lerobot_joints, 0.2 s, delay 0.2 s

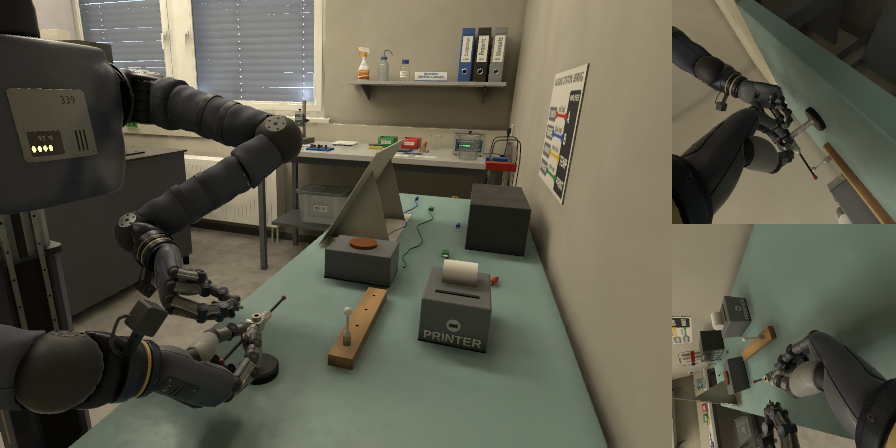R joints 55 47 -84 91 133 -23 51, 532 -46 929, -15 99 0, 70 11 -71, 4, tips 14 36 124, 23 54 125, 6 57 124, -10 43 56, -22 42 51. L joints 79 9 -128 121 -9 -99 30, 461 8 938, 89 40 -22, -37 91 17, 4, tips 15 -38 124, 23 -58 125, 6 -55 125, -10 -43 56, -22 -42 51. Torso joints 734. Camera 853 -439 1244, -41 86 -29, 90 44 2
{"right_j1.pos": 54.9, "right_j2.pos": 46.9, "right_j3.pos": -83.5, "right_j4.pos": 91.5, "right_j5.pos": 133.5, "right_j6.pos": -22.7, "right_j7.pos": 51.3, "right_grip.pos": 4, "right_thumb_x.pos": 14.4, "right_thumb_y.pos": 36.1, "right_thumb_z.pos": 124.4, "right_index_x.pos": 23.2, "right_index_y.pos": 54.2, "right_index_z.pos": 125.1, "right_middle_x.pos": 5.6, "right_middle_y.pos": 56.5, "right_middle_z.pos": 124.0, "right_ring_x.pos": -9.7, "right_ring_y.pos": 43.3, "right_ring_z.pos": 55.5, "right_little_x.pos": -22.0, "right_little_y.pos": 41.5, "right_little_z.pos": 50.8, "left_j1.pos": 78.9, "left_j2.pos": 9.3, "left_j3.pos": -127.9, "left_j4.pos": 121.0, "left_j5.pos": -9.4, "left_j6.pos": -99.2, "left_j7.pos": 30.5, "left_grip.pos": 4, "left_thumb_x.pos": 15.1, "left_thumb_y.pos": -37.5, "left_thumb_z.pos": 124.3, "left_index_x.pos": 23.4, "left_index_y.pos": -58.2, "left_index_z.pos": 125.5, "left_middle_x.pos": 6.5, "left_middle_y.pos": -55.1, "left_middle_z.pos": 125.3, "left_ring_x.pos": -10.1, "left_ring_y.pos": -42.6, "left_ring_z.pos": 55.7, "left_little_x.pos": -21.7, "left_little_y.pos": -41.7, "left_little_z.pos": 51.2, "t1.pos": 734.3}

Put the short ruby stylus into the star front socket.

{"right_j1.pos": 54.7, "right_j2.pos": 46.8, "right_j3.pos": -83.6, "right_j4.pos": 91.2, "right_j5.pos": 133.4, "right_j6.pos": -22.8, "right_j7.pos": 51.1, "right_grip.pos": 0, "right_thumb_x.pos": 14.9, "right_thumb_y.pos": 50.0, "right_thumb_z.pos": 120.0, "right_index_x.pos": 21.8, "right_index_y.pos": 48.1, "right_index_z.pos": 122.9, "right_middle_x.pos": 5.5, "right_middle_y.pos": 53.0, "right_middle_z.pos": 122.4, "right_ring_x.pos": -9.8, "right_ring_y.pos": 43.5, "right_ring_z.pos": 55.4, "right_little_x.pos": -21.7, "right_little_y.pos": 41.5, "right_little_z.pos": 50.9, "left_j1.pos": 74.9, "left_j2.pos": 11.7, "left_j3.pos": -128.0, "left_j4.pos": 118.0, "left_j5.pos": -19.6, "left_j6.pos": -89.2, "left_j7.pos": 10.0, "left_grip.pos": 0, "left_thumb_x.pos": 16.1, "left_thumb_y.pos": -50.5, "left_thumb_z.pos": 119.3, "left_index_x.pos": 22.4, "left_index_y.pos": -50.7, "left_index_z.pos": 122.5, "left_middle_x.pos": 5.5, "left_middle_y.pos": -50.1, "left_middle_z.pos": 122.3, "left_ring_x.pos": -10.4, "left_ring_y.pos": -42.7, "left_ring_z.pos": 55.5, "left_little_x.pos": -21.1, "left_little_y.pos": -41.3, "left_little_z.pos": 51.5, "t1.pos": 734.6}
